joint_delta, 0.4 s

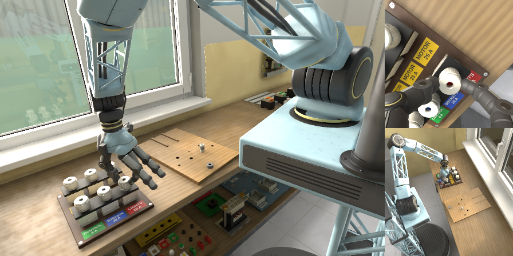R joints -78 58 -57 116 69 50 136, 539 326 95, 0 0 -100, -92 -39 0, 32, tips 0 -27 177, 30 125 157, 0 28 178, -30 124 157. Torso joints 551. Camera -50 644 544, 60 -69 -41, -77 -64 -5

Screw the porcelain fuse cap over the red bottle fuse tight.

R509487515500485486398505t500494498i500500500m500501499r500499501
